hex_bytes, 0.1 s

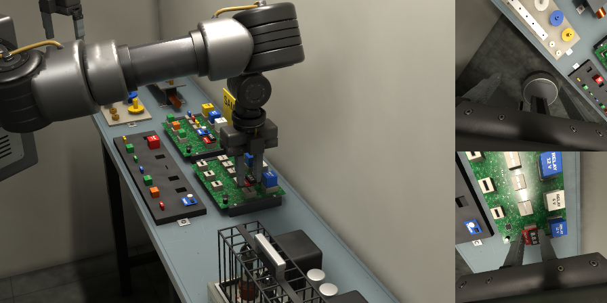R 31 702 1176, 0 100 0, 93 0 36, 27. L -431 533 1610, 0 100 0, 79 0 -61, 110. Base. Camera 1619, -1 48 88, 100 2 0

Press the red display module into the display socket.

800800800800800800FF6800800800800800800000800800800
